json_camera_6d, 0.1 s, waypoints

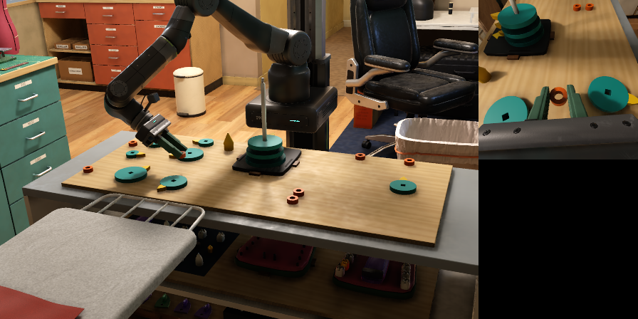R -168 -24 1622, 78 62 0, -30 38 -87, 27. Base. Camera 662, -5 -92 -38
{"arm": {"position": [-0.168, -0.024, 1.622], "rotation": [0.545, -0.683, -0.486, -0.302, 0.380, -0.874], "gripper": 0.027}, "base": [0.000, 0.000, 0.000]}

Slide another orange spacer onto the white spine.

{"arm": {"position": [-0.073, -0.151, 1.577], "rotation": [0.494, -0.633, -0.597, -0.501, 0.354, -0.790], "gripper": 0.000}, "base": [0.000, 0.000, 0.000]}
